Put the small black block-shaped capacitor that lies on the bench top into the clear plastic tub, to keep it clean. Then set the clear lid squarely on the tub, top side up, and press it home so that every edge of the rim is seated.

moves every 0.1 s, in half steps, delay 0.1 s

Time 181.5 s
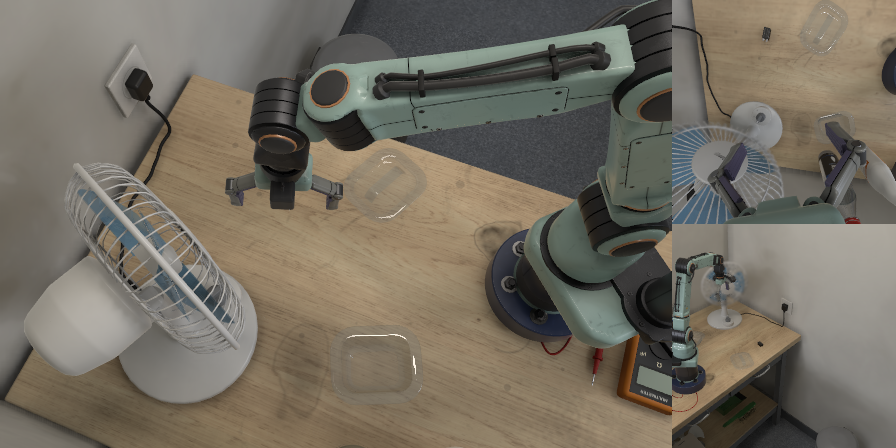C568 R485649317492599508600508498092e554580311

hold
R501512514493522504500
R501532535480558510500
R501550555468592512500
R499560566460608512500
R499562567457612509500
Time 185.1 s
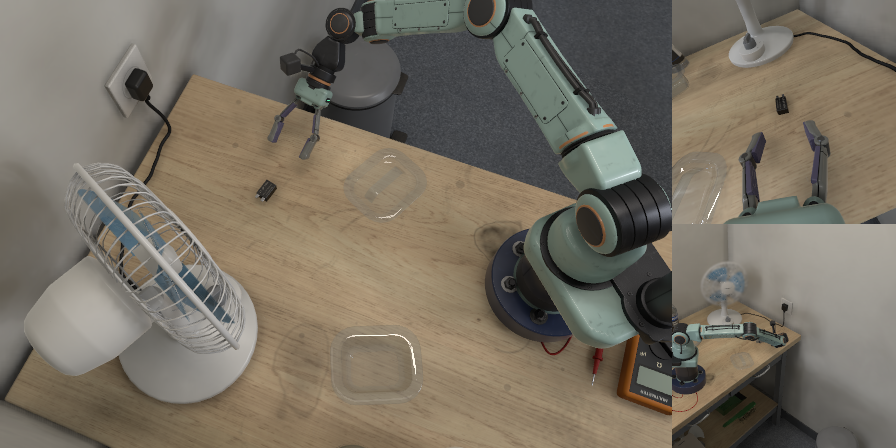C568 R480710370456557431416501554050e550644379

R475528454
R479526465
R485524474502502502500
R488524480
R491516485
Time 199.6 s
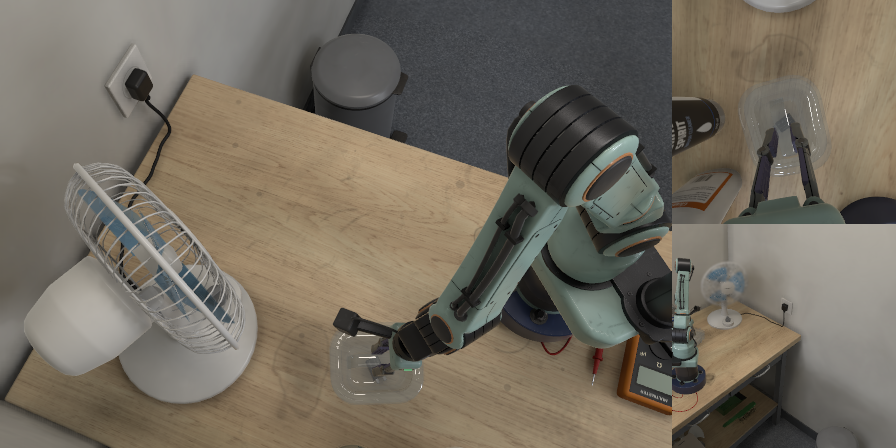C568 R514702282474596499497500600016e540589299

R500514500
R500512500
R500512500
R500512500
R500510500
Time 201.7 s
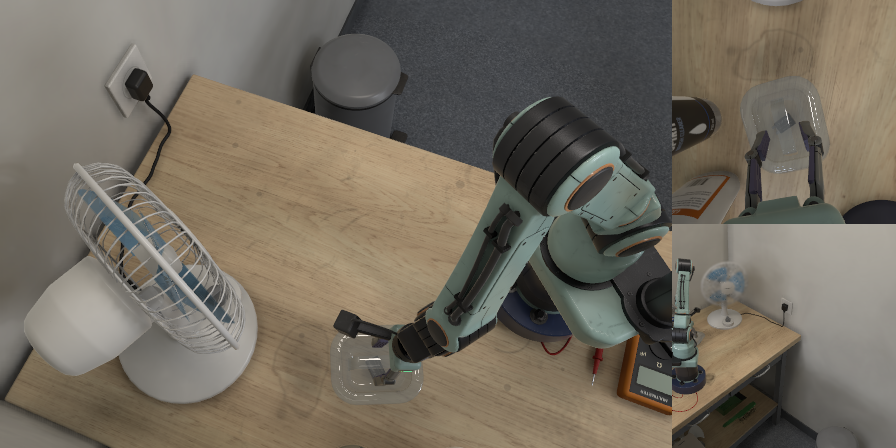C568 R514702282474597499498500600040e538590298

R495400495
R497424496
R497448496
R500472498
hold
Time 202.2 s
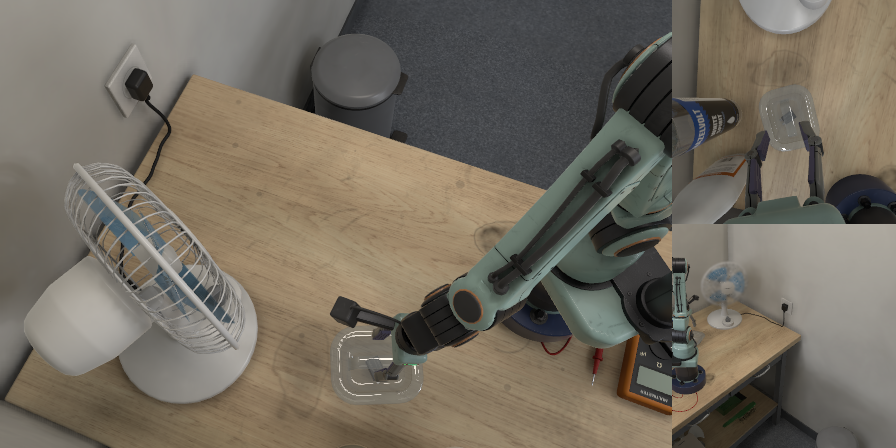C568 R513685281474597499498500600040e556580304

R500496500
hold
hold
hold
hold
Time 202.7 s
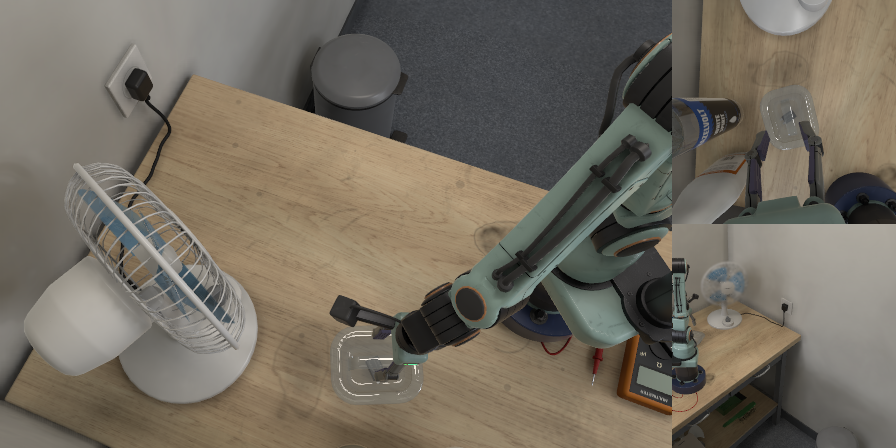C568 R514684281474597499498500600040e558580305

hold
hold
hold
hold
hold
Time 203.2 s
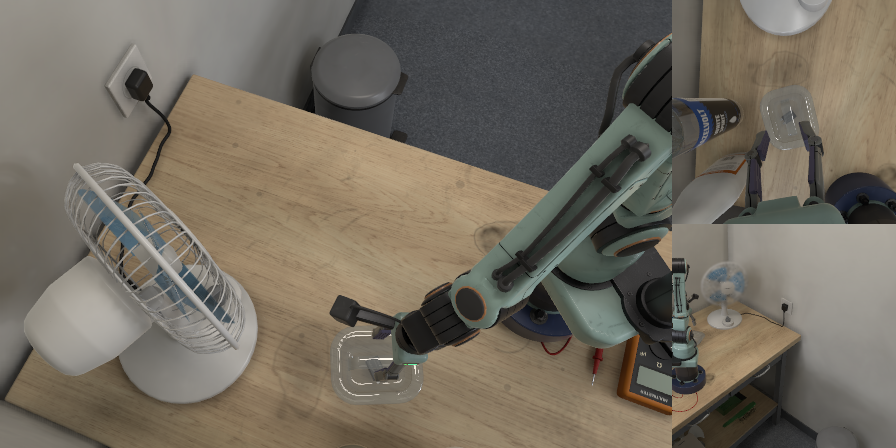C568 R513684281474597499498500600040e558580305

done
